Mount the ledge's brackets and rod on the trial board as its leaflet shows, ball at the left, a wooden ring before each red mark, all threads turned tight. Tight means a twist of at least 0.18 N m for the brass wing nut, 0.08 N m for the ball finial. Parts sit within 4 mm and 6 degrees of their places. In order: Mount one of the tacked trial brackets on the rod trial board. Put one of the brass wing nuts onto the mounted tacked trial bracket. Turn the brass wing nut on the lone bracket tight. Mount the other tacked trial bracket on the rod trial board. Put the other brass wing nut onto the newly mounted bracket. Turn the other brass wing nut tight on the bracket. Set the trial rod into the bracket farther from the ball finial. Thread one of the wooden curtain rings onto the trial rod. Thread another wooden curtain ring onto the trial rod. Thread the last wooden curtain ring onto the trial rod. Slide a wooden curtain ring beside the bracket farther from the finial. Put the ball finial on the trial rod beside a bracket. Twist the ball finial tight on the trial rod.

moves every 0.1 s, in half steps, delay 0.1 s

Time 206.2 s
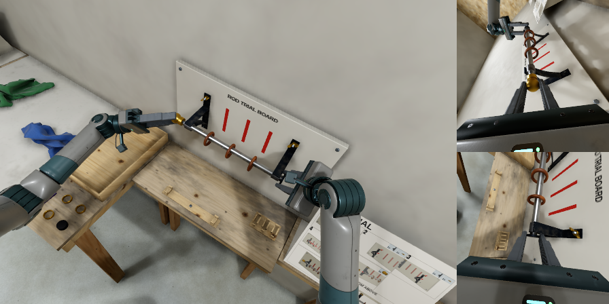C552 R561661350488578561546450573033e574662243 L478658401596470498527585544034e376683326

hold
L498496499
L500496497
L501496496
L504496495500500500511
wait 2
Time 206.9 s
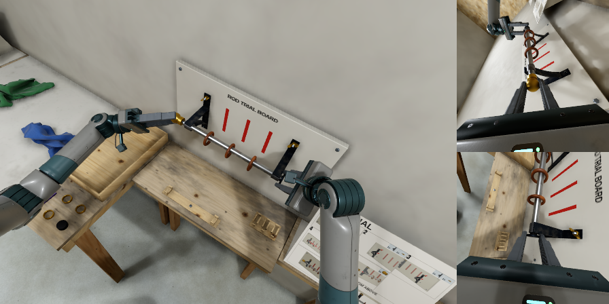C552 R561661350488578561546450573033e574662243 L478658401596470499527585544044e375683326

hold
hold
L501498496499504502500
L501498496496508505500
L501500496491514511500
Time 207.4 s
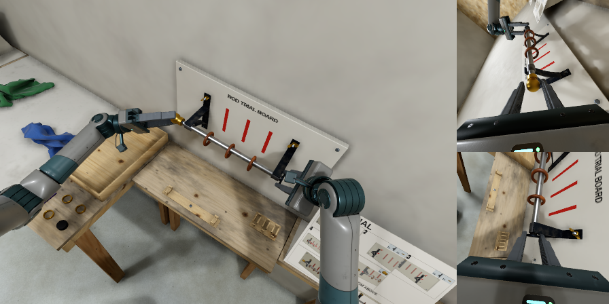C552 R561661350488578561546450574033e574662243 L478658401596471498527586544045e376683326

L501500496487520516500
L502500494485526519500
L502498491482530522500
L502500491480534522500
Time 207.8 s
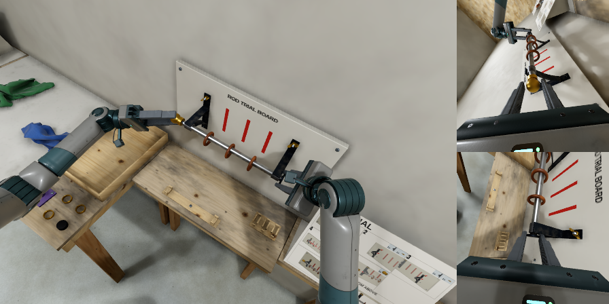C552 R561661350488578561546450574033e574662243 L479658401597477490525590536045e374678331

L501500493480534525500
L501500493480534525500
L499500494480534525500
L499500494480534525500
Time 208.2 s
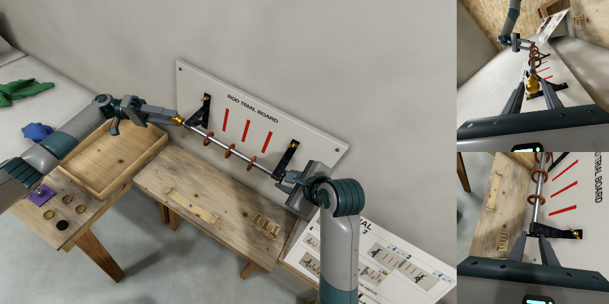C552 R561661350488578561546450574033e574662243 L479658400596487474519596521045e375670341

L499498494480532525500
L498498493481532523500
L498498493482528522500
L499496494486524517500
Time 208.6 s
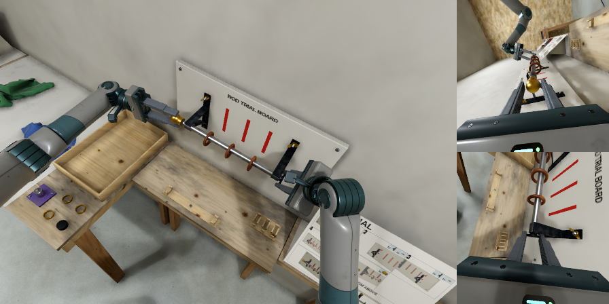C552 R561661350488578561546450574033e574662243 L478659400591495458508599507045e381661351

L499496494483518517500
L501496496458510530500
L501498496423506548500e505472517
L501498496397502564500
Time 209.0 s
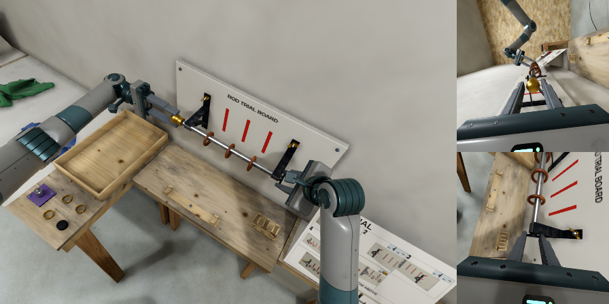C552 R561661350488578561546450574033e574662243 L478659399585499448498600495045e386655356

L500498497384500571500
L500498497382500574500
L501496496379500575500
L501498496379500575500
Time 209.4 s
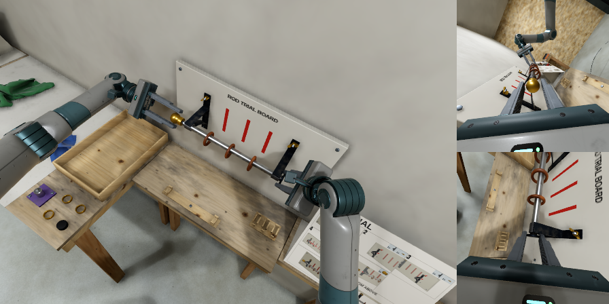C552 R561661350488578561546450574033e574662243 L478659399585500447464572441045e384652358

L501498496377500576500e493474512
L501498496379500575500
L500496497379500575500
L500498497379500575500
